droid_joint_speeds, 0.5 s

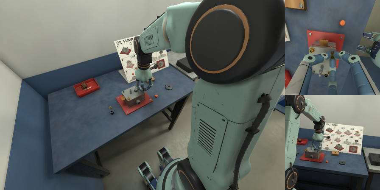R joints 11 4 105 3 60 -169, 409 -73 112, 0 1 -100, -92 40 0, 9, tips 0 -13 146, 11 6 146, -10 6 146. Torso joints 157. Camera 46 168 554, 55 -36 -76, -55 -84 0

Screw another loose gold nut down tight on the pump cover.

[-0.01, 0.03, 0.04, -0.02, -0.06, 0.03, 1.00, 0.000, 0.000, 0.000, 0.000, 0.000, 0.000, 0.000, 0.000, 0.000, 0.000]
